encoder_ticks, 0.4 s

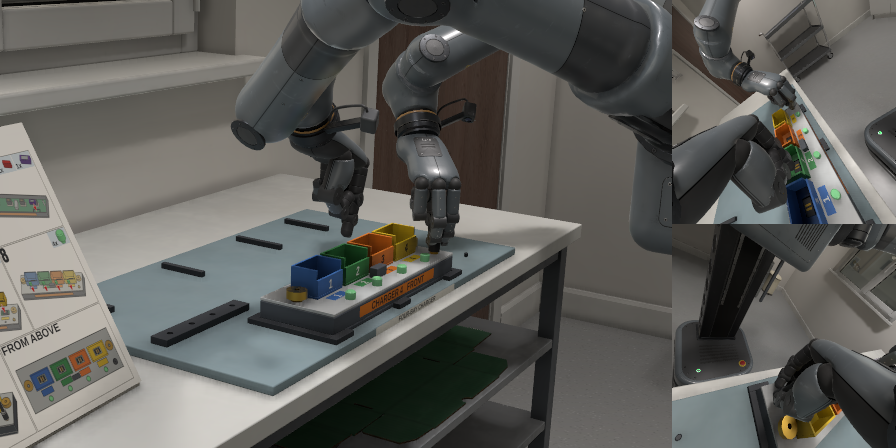R joints 96 64 -98 112 141 -61 -85, 436 -87 72, -1 0 -100, -65 76 0, 5, tips 17 37 123, 24 57 124, 6 60 124, -13 40 60. L joints 110 78 -127 110 -28 39 103, 477 118 121, 0 0 -100, -9 100 0, 0, tips 24 -44 81, 23 -47 124, 6 -44 75, -13 -40 67. Torso joints 517. Base. Camera -139 1297 476, 45 -85 -26, -88 -48 4
3144,2780,929,3321,3647,1359,1079,5,17,37,123,24,57,124,6,60,124,-13,40,60,3302,2935,605,3294,1730,2490,3215,0,24,-44,81,23,-47,124,6,-44,75,-13,-40,67,517,0,0,2048

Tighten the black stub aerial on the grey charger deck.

3209,2864,837,3441,3600,1576,1334,0,20,64,110,23,44,118,6,45,116,-13,41,58,3303,2936,605,3295,1729,2491,3216,0,24,-44,80,24,-47,124,6,-44,75,-13,-40,68,516,0,0,2048
